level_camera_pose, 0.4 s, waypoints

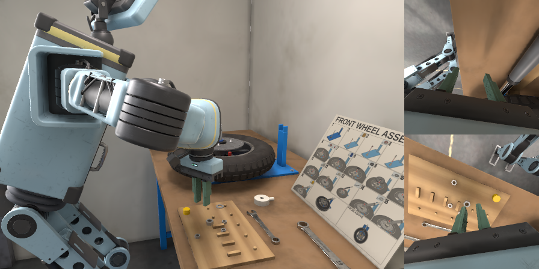R -7 366 728, 0 100 1, -75 -1 66, 21. L -200 379 1348, 2 91 -41, 100 1 7, 57. Base. Camera 449, 0 25 97, 100 2 0
R498592432500600501425499566021 L450595587502591459600501507057 B500500500

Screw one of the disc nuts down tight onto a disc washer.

R495599415500600501421499562021 L450595587502591460600501507057
